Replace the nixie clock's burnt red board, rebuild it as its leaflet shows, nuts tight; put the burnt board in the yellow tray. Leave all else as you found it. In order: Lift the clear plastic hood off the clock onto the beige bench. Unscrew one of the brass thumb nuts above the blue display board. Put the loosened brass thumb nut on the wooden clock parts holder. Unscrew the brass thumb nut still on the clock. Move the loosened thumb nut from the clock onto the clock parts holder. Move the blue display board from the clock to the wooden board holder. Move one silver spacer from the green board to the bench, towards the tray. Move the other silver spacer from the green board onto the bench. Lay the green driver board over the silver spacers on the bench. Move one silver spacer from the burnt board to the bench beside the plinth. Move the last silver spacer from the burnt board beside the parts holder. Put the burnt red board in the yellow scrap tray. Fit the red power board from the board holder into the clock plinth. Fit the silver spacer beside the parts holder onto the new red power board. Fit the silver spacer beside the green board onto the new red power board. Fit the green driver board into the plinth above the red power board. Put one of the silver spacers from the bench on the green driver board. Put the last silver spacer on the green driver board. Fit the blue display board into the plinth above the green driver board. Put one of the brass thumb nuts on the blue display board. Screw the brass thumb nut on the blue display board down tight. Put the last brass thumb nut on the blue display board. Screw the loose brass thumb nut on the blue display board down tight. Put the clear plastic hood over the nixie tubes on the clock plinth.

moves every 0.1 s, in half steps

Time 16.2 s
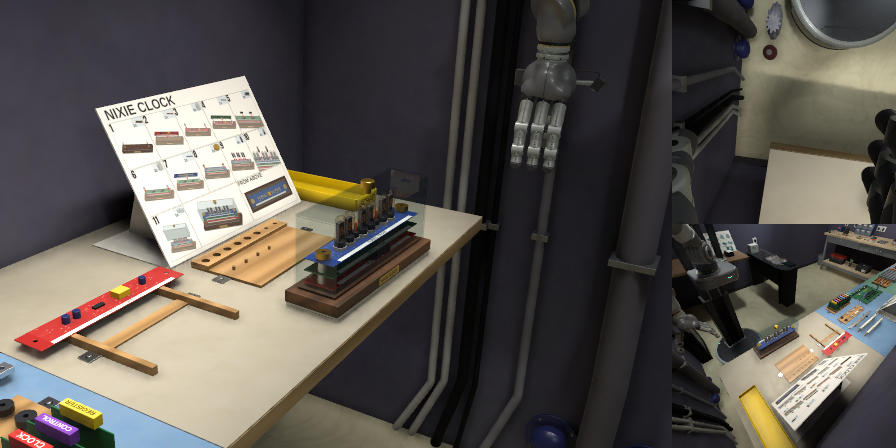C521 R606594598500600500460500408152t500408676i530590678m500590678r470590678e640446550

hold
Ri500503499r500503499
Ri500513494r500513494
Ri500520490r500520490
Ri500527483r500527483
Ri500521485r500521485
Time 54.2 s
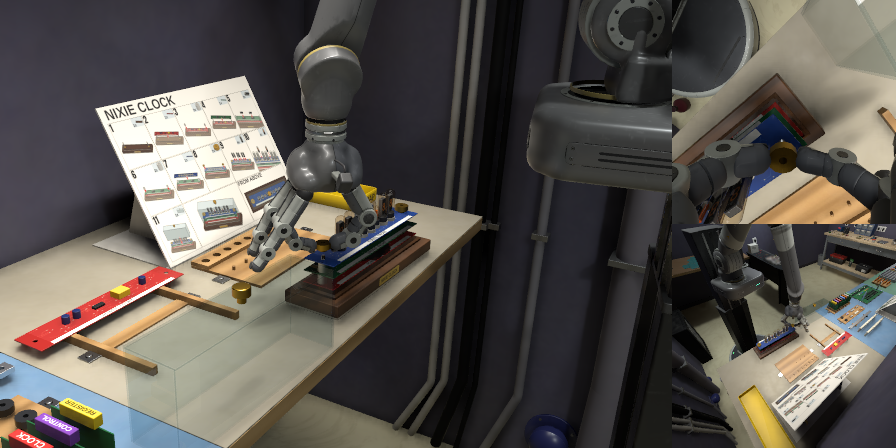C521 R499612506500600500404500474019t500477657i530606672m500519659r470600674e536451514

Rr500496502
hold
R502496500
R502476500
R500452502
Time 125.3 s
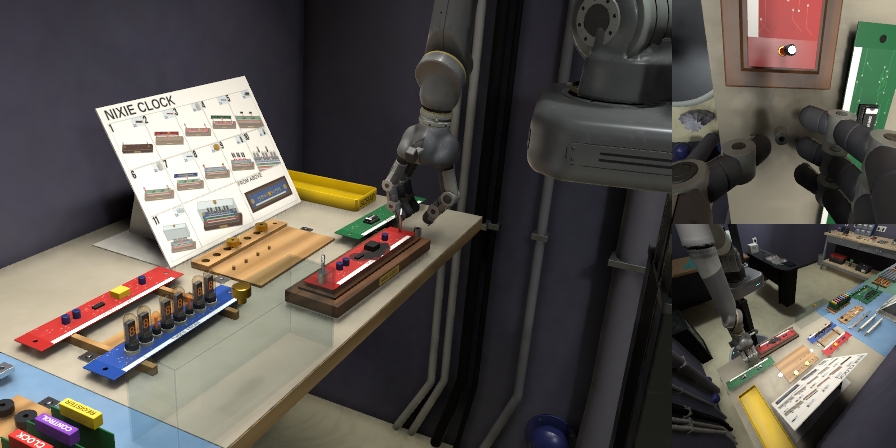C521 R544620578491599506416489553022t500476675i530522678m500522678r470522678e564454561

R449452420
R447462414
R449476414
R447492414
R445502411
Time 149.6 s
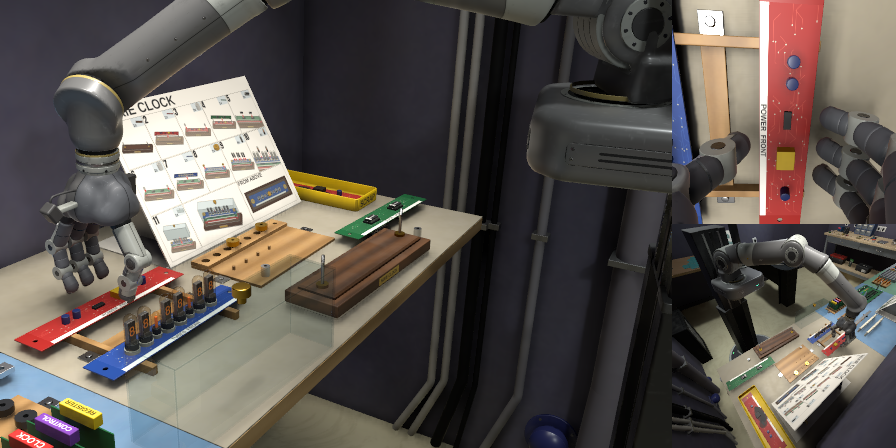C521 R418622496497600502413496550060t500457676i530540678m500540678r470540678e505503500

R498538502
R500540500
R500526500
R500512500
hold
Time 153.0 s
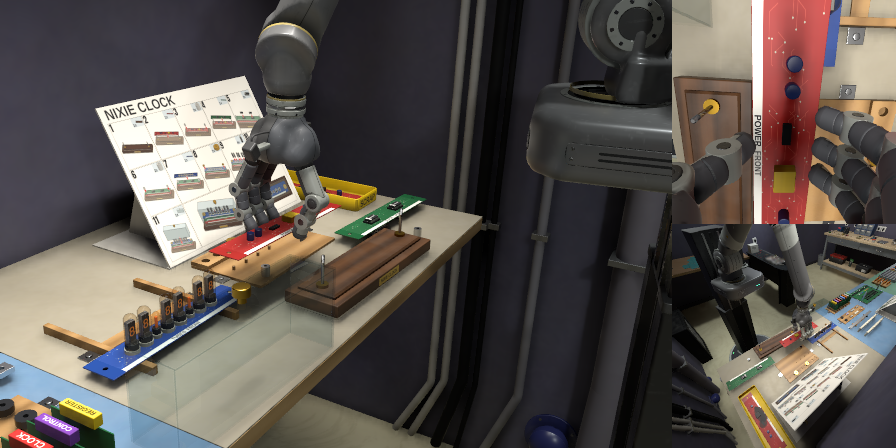C521 R485606522496600502415496552050t500462676i530536678m500536678r470536678e535452516

R598494537
R598494539500502498500
R596494539
R593500536
R585508532
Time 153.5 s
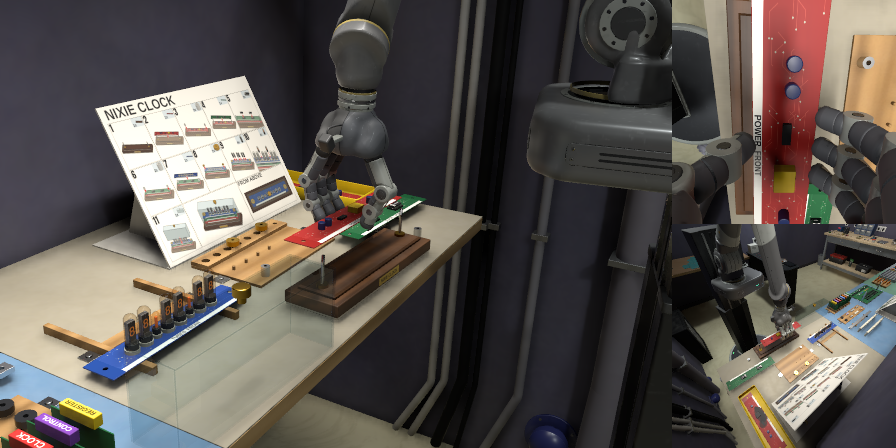C521 R512605532496600502415496553050t500462676i530536678m500536678r470536678e547444522

R558520523
R525530511500502498500
R506524503
hold
hold
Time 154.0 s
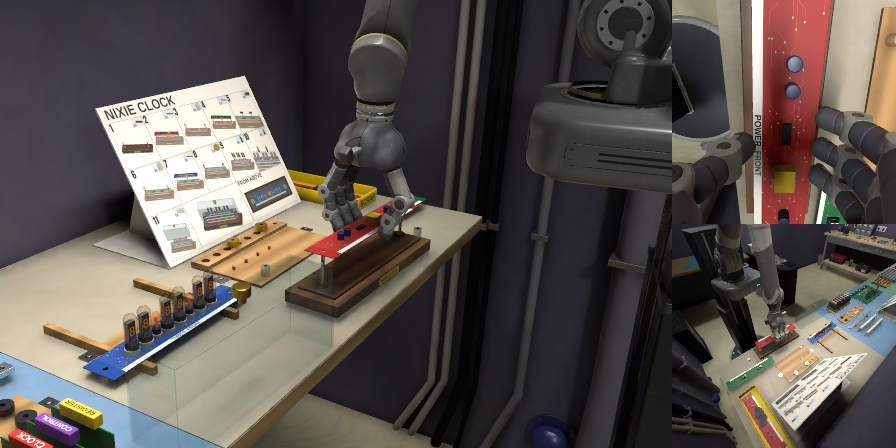C521 R517610534497600502416497554050t500462676i530536678m500536678r470536678e545446525

hold
hold
R498500500
R498500500
hold
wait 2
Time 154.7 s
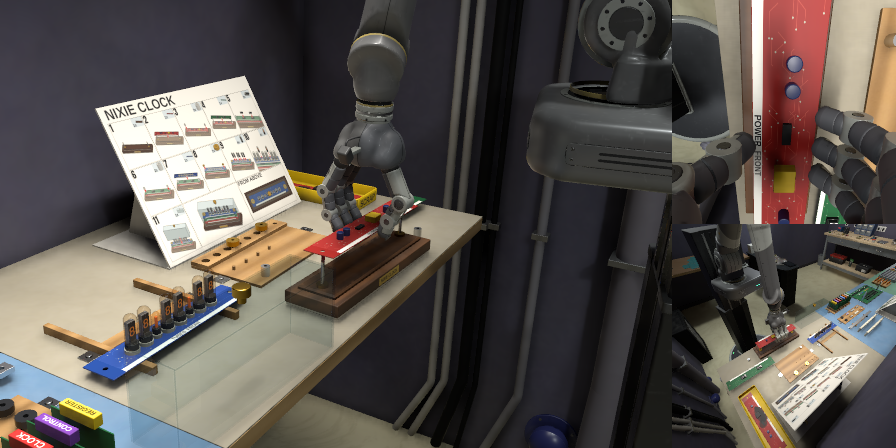C521 R517610534497600502416496553050t500462676i530536678m500536678r470536678e545446525

hold
R500502498
R500506498
R500506500
R500506500
R502506500
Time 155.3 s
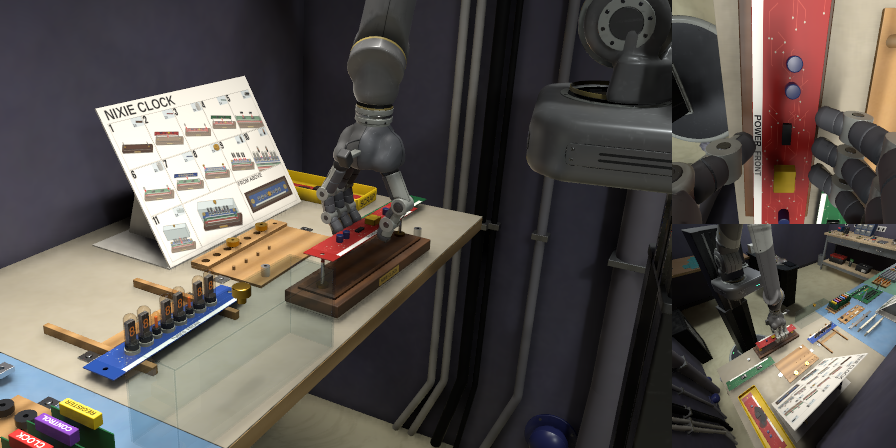C521 R517612534497600502416496553050t500462676i530536678m500536678r470536678e544447525

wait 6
R502500500
hold
hold
hold
R500510500
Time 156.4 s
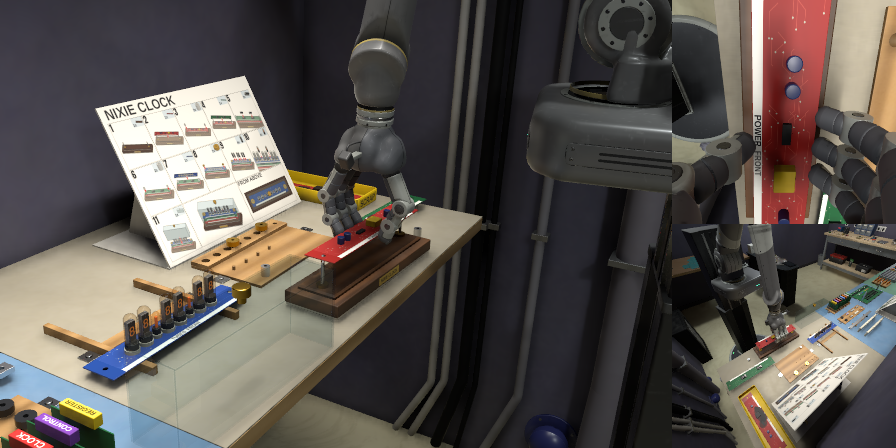C521 R517612534497600502416497553050t500462676i530536678m500536678r470536678e544448525

R500522500
R500526500
R500526500
R500526500
R500526500
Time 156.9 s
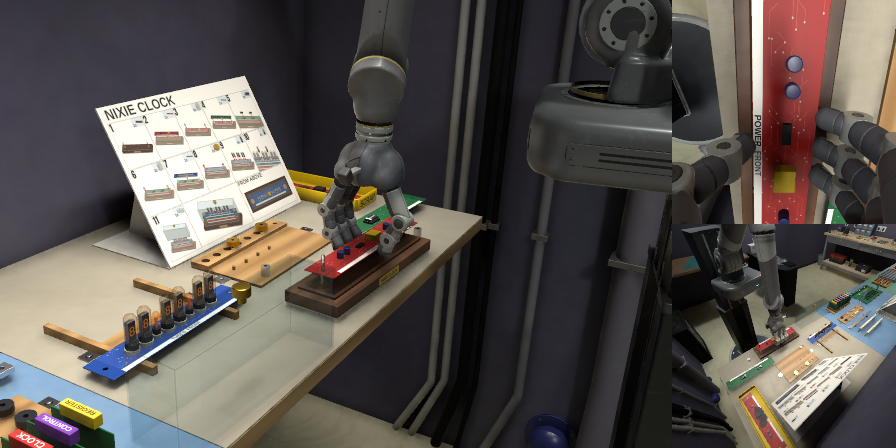C521 R517619534497600502416497554050t500462676i530536678m500536678r470536678e537453527

R500522500
R500516500t500514497i500492498m500492498r500491498
Rt500505499i500497499m500497499r500497499
Rt500499500i500501500m500501500r500501500
Rt500498500i500502500m500502500r500502500
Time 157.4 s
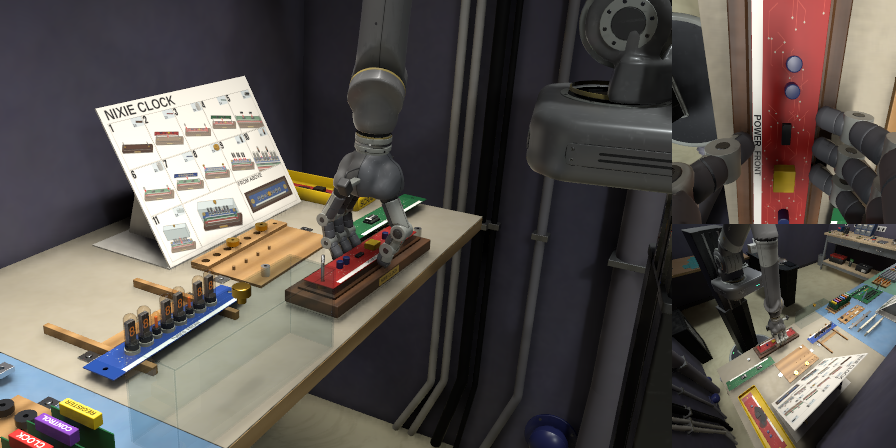C521 R517623534497600502416497553052t500461676i530536678m500536678r470537678e534456527

Rt500497500i500503500m500503500r500503500
Rt500496500i500504500m500504500r500504500
Rt500495500i500505500m500505500r500505500
Rt500497500
Rm500502500
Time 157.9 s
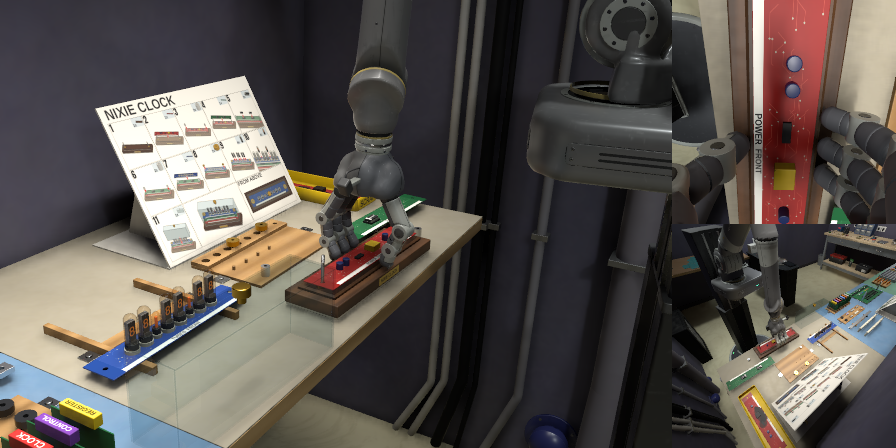C521 R517623534497600502416496553063t500456676i530542678m500542678r470542678e534456527

hold
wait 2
R500478500
R500452500t500504500i500496500m500496500r500496500
R500428500t500512500i500488500m500488500r500488500
R494420499t500512500i500488500m500488500r500488500
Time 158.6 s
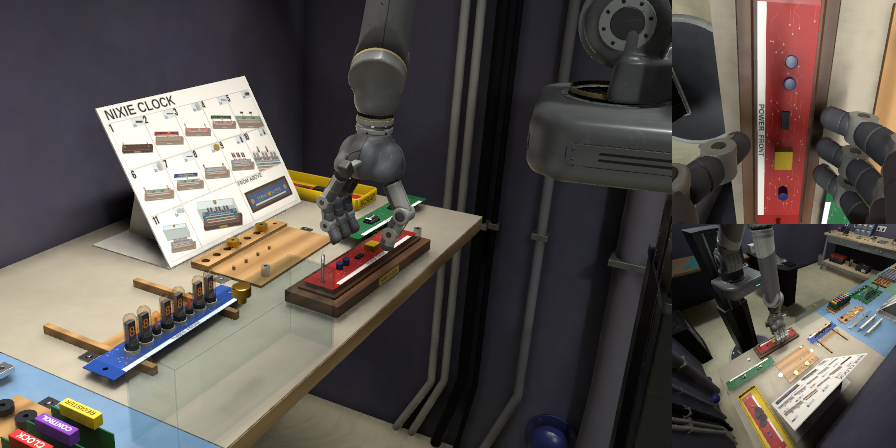C521 R517613534497600502416496553055t500459676i530538678m500538678r470538678e543448525

R464450496500500502500t500512500i500488500m500488500r500487500
R432492492t500512500i500489500m500489500r500489500
R417522491502500502500t500505498i500497499m500497499r500497499
R413536490t500503500i500497500m500497500r500497500
R417540491504500504500t500503499i500498499m500498499r500498499
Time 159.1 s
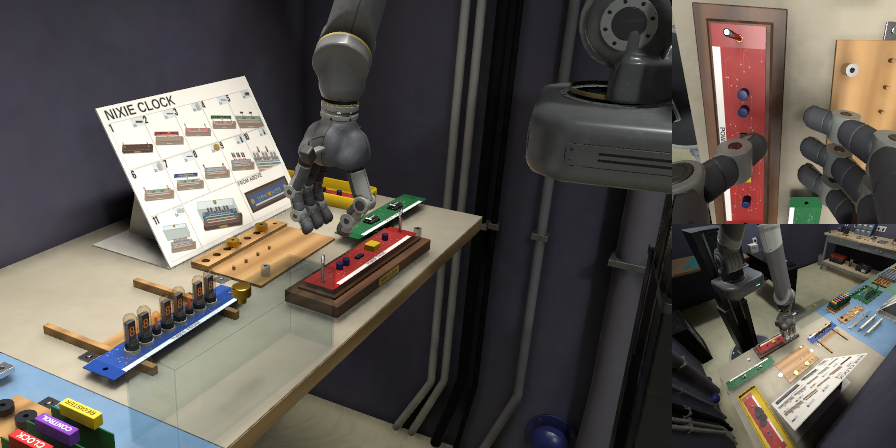C521 R500611532495600503416494553029t500473675i530526678m500525678r470525678e539450522

R417540491t500510498i500494499m500494499r500493499
R417540491504498504500t500501500i500499500m500499500r500499500
R420538491t500506498i500497499m500497499r500497499
R436530493502500504500t500498502i500500501m500500501r500501501
R456520495t500503500i500499500m500499500r500498500
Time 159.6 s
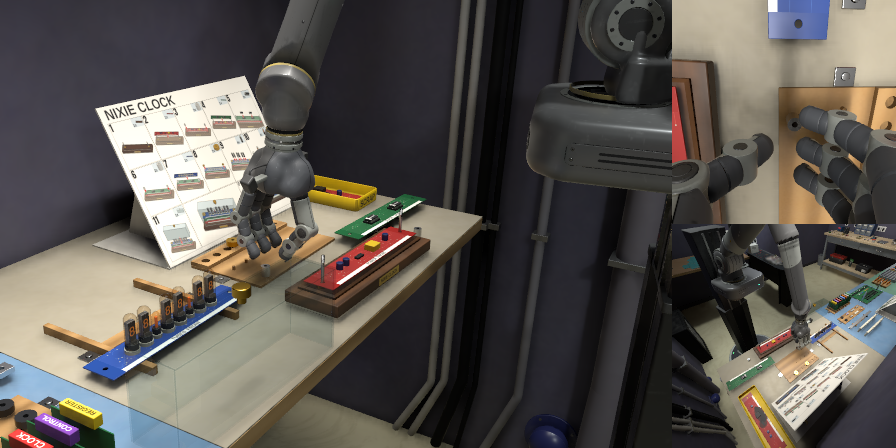C521 R478622530493600505416491553020t500478674i530522677m500521677r470521677e525464518

R478510498502500504500t500508498i500496499m500496499r500495499
Rt500498501i500500501m500501501r500501501
Ri500501501r500502501
Rm500502501r500503501
R502502500i500501500
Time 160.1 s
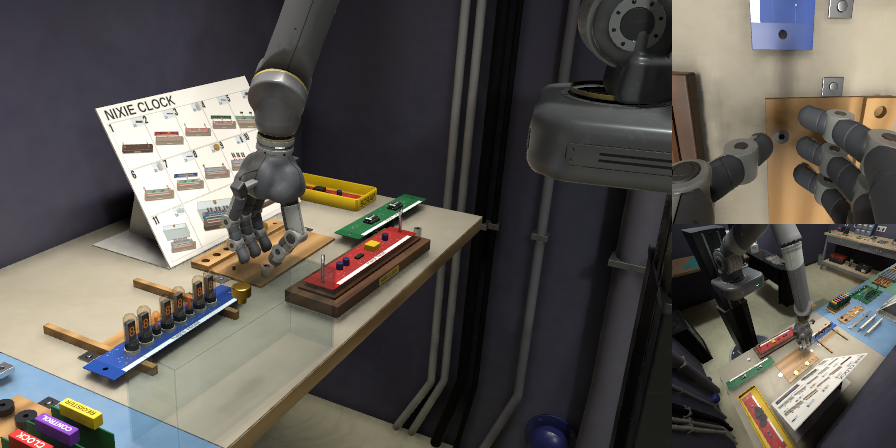C521 R475623530491599506416489553021t500477676i530521678m500522678r470521678e524465517

R502514500
R502526500
R500526500
R500518500
R500508500
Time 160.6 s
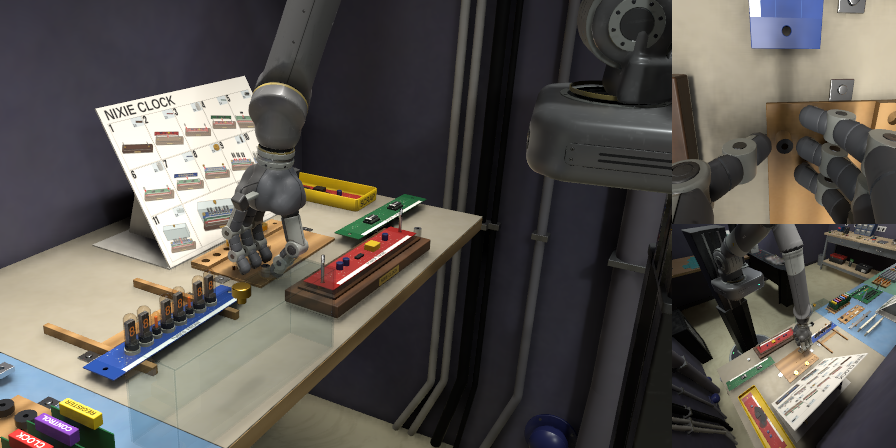C521 R475628530491599506416489553022t500476676i530522678m500522678r470522678e521469517

hold
hold
R500500500t500505500i500496500m500496500r500495500
Ri500495500m500495500
Rt500505500i500495500m500495500r500494500
Rt500501500i500499500m500499500r500499500
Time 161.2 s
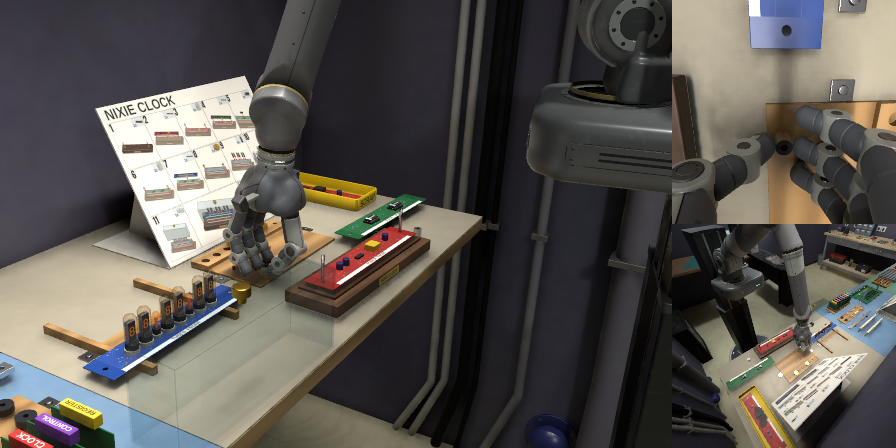C521 R475628530491599506416489553015t500480676i530518678m500518678r470518678e521469517

Rt500504498i500499499m500498499r500498499
hold
Rt500504499i500498500m500497499r500498499
Ri500499500
Rm500496499
